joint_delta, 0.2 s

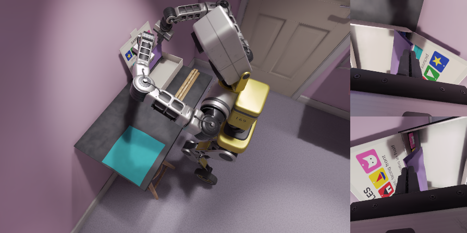R joints 114 47 -103 94 -92 77 -41, 552 -233 203, 43 0 -90, -90 1 -43, 2. L joints 112 6 -101 73 91 -78 -24, 554 -23 203, 42 -1 -91, 91 -2 42, 2. Torso joints 327. Base. Camera -10 542 933, 26 -41 -87, -88 -47 -4

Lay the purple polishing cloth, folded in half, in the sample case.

R467523490480464451468498 L465444488429466530496499 B500500500
